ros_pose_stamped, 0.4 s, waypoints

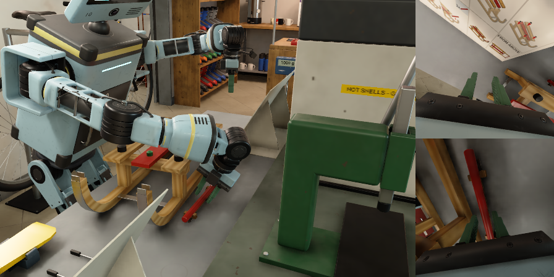R 545 -167 855, -46 3 -89, 89 -2 -46, 32. L 454 335 1054, -1 0 -100, 33 -94 0, 33. Base. Camera 915 -1079 1436, -34 86 -38, 93 37 1
right_pose: {position: {x: 0.5446, y: -0.1665, z: 0.8549}, orientation: {x: -0.698, y: -0.676, z: 0.157, w: 0.176}}
right_gripper: {position: 0.0320}
left_pose: {position: {x: 0.4539, y: 0.3349, z: 1.0537}, orientation: {x: 0.986, y: 0.169, z: -0.004, w: 0.001}}
left_gripper: {position: 0.0335}
base: {forward: 0.0000, left: 0.0000, turn_left: 0.000}

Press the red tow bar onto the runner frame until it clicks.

right_pose: {position: {x: 0.5411, y: -0.1661, z: 0.8473}, orientation: {x: -0.698, y: -0.677, z: 0.157, w: 0.175}}
left_pose: {position: {x: 0.4540, y: 0.3350, z: 1.0536}, orientation: {x: 0.986, y: 0.169, z: -0.004, w: 0.001}}
base: {forward: -0.0001, left: -0.0002, turn_left: 0.000}
